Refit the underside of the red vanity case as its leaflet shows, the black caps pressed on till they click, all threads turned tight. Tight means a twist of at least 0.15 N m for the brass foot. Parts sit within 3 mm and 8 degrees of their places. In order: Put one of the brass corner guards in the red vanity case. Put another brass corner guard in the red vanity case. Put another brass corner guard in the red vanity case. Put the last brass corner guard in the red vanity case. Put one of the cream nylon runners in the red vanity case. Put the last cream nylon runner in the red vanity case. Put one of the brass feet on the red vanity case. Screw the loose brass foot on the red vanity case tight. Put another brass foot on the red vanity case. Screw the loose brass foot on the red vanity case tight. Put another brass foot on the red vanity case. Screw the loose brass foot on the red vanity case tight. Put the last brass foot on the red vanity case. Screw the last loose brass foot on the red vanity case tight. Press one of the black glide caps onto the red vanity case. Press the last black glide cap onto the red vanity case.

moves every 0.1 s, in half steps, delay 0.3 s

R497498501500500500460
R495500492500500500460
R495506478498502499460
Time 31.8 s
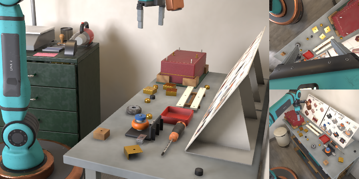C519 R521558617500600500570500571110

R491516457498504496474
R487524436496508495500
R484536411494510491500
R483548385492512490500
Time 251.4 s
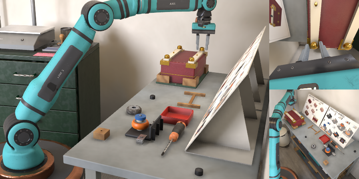C519 R589598696500600500400500493034

R497498501500378500500
R497498501500380500500
R497498501500386500500
R497496501500398500500
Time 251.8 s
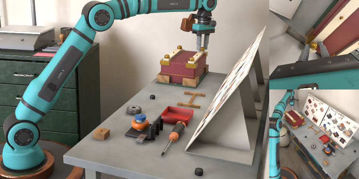C519 R589599696500600500433500426034

R498496499500418500500
R497496498500442500500
R497498498500464500500
hold
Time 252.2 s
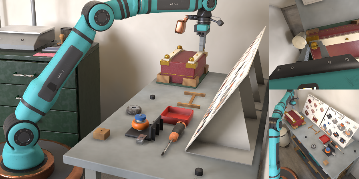C519 R589599696500600500482500402034

R497496501500492500500
hold
hold
hold
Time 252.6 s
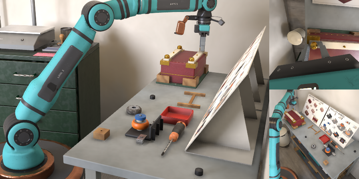C519 R589599696500600500493500400034

R497496501500500500466
hold
hold
hold
R497498501498504499500
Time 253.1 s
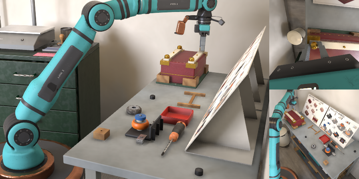C519 R589599696500600500494500400023

R497498501498516499500
R496500500498536499500
R496500500500570500500
R496500500500604500500
R496500500500628500500
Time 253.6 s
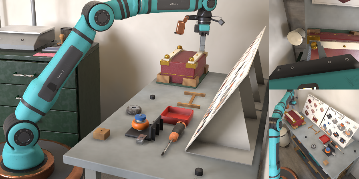C519 R589599696500600500486500401023

R497500501500638500500
R497500501500640500500
R497500501500642500500
R497500501500642500500
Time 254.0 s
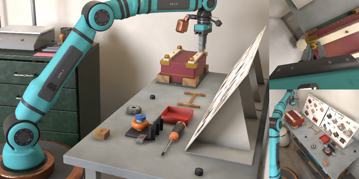C519 R589599696500600500431500428023

R497500501500642500500
R497500501500642500500
R497498501500642500500
R497498501500644500500
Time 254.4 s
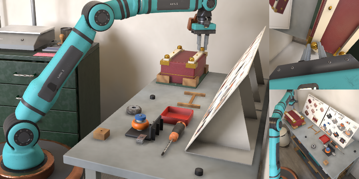C519 R589599696500600500400500498023

R497498501500644500500
R497498501500642500500
R497498501500642500500
R497498501498642499500
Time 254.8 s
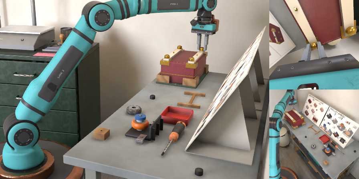C519 R589599696500600500429500570023

R497498501498642499500
R497498501498642499500
R497498501498642499500
R497498501498642499500
